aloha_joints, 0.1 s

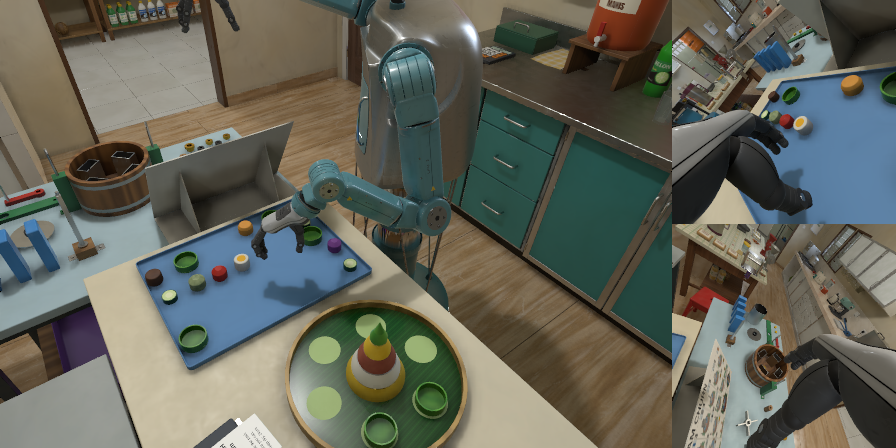R joints 114 0 -62 75 63 -110 66, 504 35 479, 0 0 -100, 100 0 0, 96, tips 15 -12 123, 21 106 124, 4 106 125. L joints -9 14 30 135 28 -89 -5, 347 388 88, 1 0 -100, -99 -11 -1, 65, tips 15 -7 125, 21 -86 125, 4 -87 125. Torso joints 325. Base. Camera 240 1146 813, -2 -76 -65, -100 3 0
[-0.156, 0.248, 0.529, 2.362, 0.491, -1.549, -0.084, 0.68, 0.015, -0.007, 0.125, 0.021, -0.086, 0.125, 0.004, -0.087, 0.125, 1.992, -0.009, -1.090, 1.308, 1.094, -1.916, 1.148, 1.00, 0.015, -0.012, 0.123, 0.021, 0.106, 0.124, 0.004, 0.106, 0.125, 0.325, 0.000, 0.000, 0.000]

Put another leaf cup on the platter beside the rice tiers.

[-0.135, 0.229, 0.333, 2.416, 0.362, -1.564, 0.012, 0.68, 0.015, -0.007, 0.124, 0.021, -0.087, 0.125, 0.004, -0.087, 0.125, 1.990, -0.008, -1.091, 1.309, 1.094, -1.916, 1.149, 1.00, 0.015, -0.012, 0.123, 0.021, 0.106, 0.124, 0.004, 0.106, 0.125, 0.326, 0.000, 0.000, 0.000]
